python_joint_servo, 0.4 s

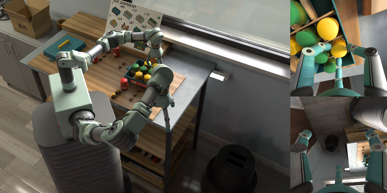R joints -24 131 57 97 -99 135 81, 377 -319 1274, 0 0 -100, 0 100 0, 142, tips 0 -82 147, 71 41 147, -71 41 147. L joints 87 42 -78 71 -138 122 36, 593 338 977, 0 0 -100, 63 78 0, 44, tips 0 31 146, 27 -15 146, -25 -14 145. Torso joints 360. Base. Camera 37 -1173 2340, 21 66 -72, 95 -32 -2
right.servo_j([-0.418, 2.289, 0.995, 1.686, -1.723, 2.356, 1.416])
right.gripper.move(0.142)
right.move_thumb(0.000, -0.082, 0.147)
right.move_index(0.071, 0.041, 0.147)
right.move_middle(-0.071, 0.041, 0.147)
left.servo_j([1.519, 0.736, -1.356, 1.234, -2.409, 2.136, 0.636])
left.gripper.move(0.044)
left.move_thumb(0.000, 0.031, 0.146)
left.move_index(0.027, -0.015, 0.146)
left.move_middle(-0.025, -0.014, 0.145)
torso.move(0.360)
base.move(0.000, 0.000, 0.000)

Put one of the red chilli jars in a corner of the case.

right.servo_j([-0.417, 2.289, 0.996, 1.688, -1.722, 2.356, 1.418])
left.servo_j([1.579, 0.908, -1.374, 1.433, -2.380, 2.210, 0.605])
left.gripper.move(0.068)
left.move_thumb(0.000, 0.042, 0.146)
left.move_index(0.036, -0.021, 0.146)
left.move_middle(-0.037, -0.021, 0.146)
